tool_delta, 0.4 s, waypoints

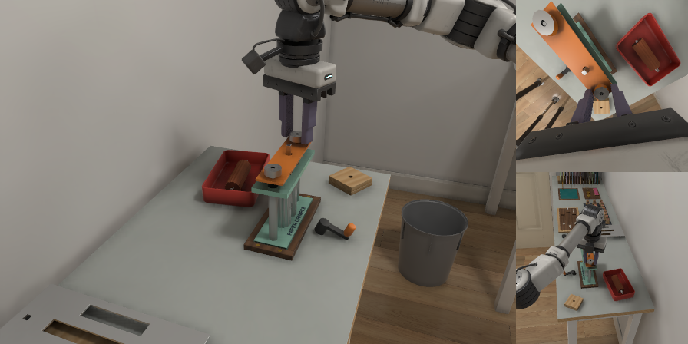R 59 304 672, -1 100 0, -72 0 70, 33. Base. Camera 451, -1 49 87, 100 2 0

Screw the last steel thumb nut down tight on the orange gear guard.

R500500500500500393500 B500500500
